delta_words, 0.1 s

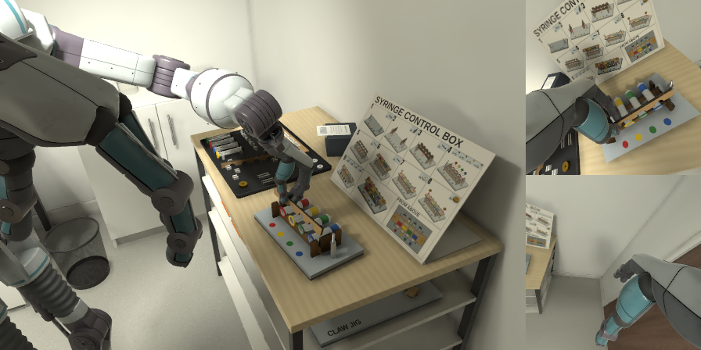R -145 195 241, 0 100 0, 99 0 -14, 119, tips 21 -14 152, 30 130 154, 6 130 155. L 24 616 840, -22 97 -11, -85 -24 -47, 2, tips 22 -45 153, 34 -67 154, 9 -67 154. Base. Camera 729, -4 54 84, 100 7 0

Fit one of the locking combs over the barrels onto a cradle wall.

R right 0 L down 3 tipaway 0 close 2t501491497i499505498m500504498 B500500500
